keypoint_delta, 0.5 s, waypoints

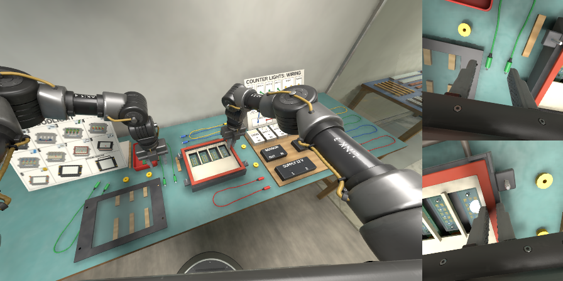R 102 601 516, -2 100 -5, 94 4 34, 13. L -229 557 375, 0 100 -1, 94 0 34, 48. Base. Camera 1532, 0 74 67, 100 0 0

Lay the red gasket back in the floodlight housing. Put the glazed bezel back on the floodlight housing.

R503504498508501512484500503 L500500499501500502501501500 B500500500
